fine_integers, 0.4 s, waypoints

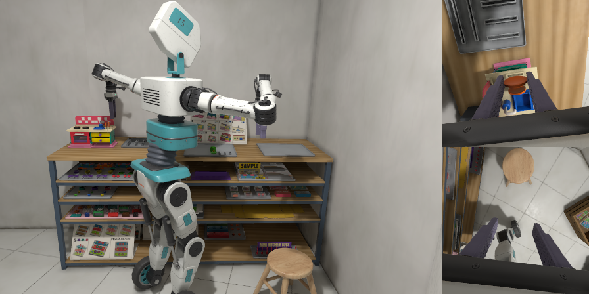R 352 -328 240, 0 0 -100, -48 -88 0, 70. L 2 724 208, 0 -1 -100, -56 -83 1, 44. Base. Camera -737 -1365 565, 61 75 -26, 78 -62 2
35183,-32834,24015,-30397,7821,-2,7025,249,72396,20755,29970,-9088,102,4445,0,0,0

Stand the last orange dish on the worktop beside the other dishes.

35186,-32828,23980,-30406,7820,-6,7025,-763,73466,19202,30060,-9012,2,3446,-1,0,2
